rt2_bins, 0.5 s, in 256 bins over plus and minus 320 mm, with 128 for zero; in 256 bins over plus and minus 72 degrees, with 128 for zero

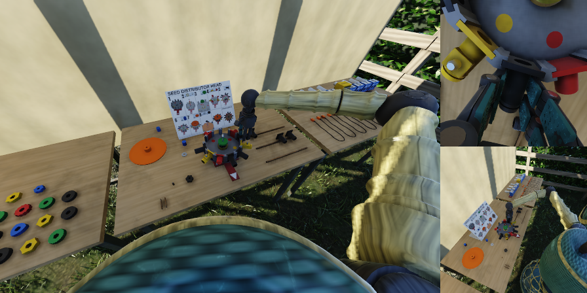R 731 -184 907, -1 0 -100, 95 31 -1, 27. Base. Head -4 48. Camera 129 -6 1493, 67 -4 -74, -6 -100 0

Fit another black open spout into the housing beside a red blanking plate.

0 128 128 126 128 128 127 163 128 128 128 128 128
